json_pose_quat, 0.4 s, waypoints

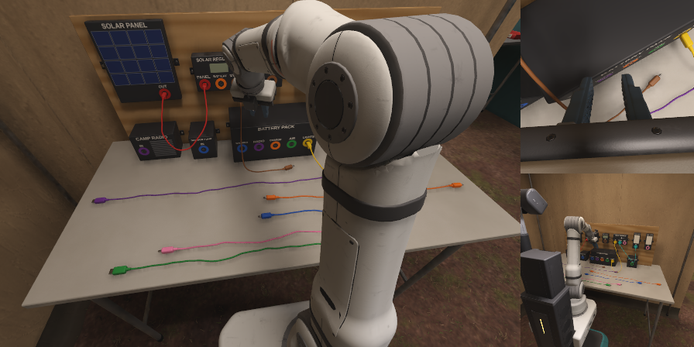R 613 55 216, 45 -21 -87, -42 -91 1, 31. Base. Head -8 44. Camera 5 138 550, 71 -10 -70, -14 -99 0
{"arm": {"position": [0.613, 0.055, 0.216], "rotation": [0.058, 0.944, -0.208, 0.251], "gripper": 0.031}, "base": [0.000, 0.000, 0.000], "head": [-0.141, 0.769]}

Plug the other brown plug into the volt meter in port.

{"arm": {"position": [0.560, -0.007, 0.110], "rotation": [0.118, 0.864, -0.432, 0.229]}}
